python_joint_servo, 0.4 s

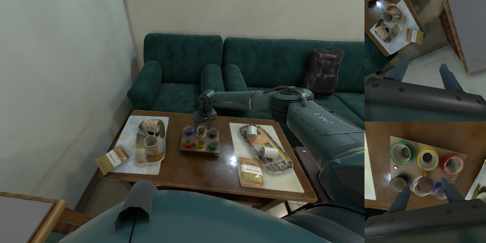R joints 74 31 -102 60 -92 65 -154, 560 -249 645, 1 1 -100, -8 100 1, 70. L joints 103 66 -72 96 -82 111 -119, 444 367 1036, 12 -6 -99, -48 87 -11, 70. Torso joints 283. Base. Head -14 46. Camera 108 -20 1212, 67 -17 -72, -25 -97 0
right.servo_j([1.287, 0.545, -1.775, 1.048, -1.611, 1.134, -2.680])
right.gripper.move(0.070)
left.servo_j([1.795, 1.153, -1.261, 1.669, -1.426, 1.938, -2.069])
left.gripper.move(0.070)
torso.move(0.283)
base.move(0.000, 0.000, 0.000)
head.move(-0.249, 0.801)

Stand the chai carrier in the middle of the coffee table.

right.servo_j([1.429, 0.685, -1.758, 1.333, -1.613, 1.265, -2.552])
head.move(-0.247, 0.801)
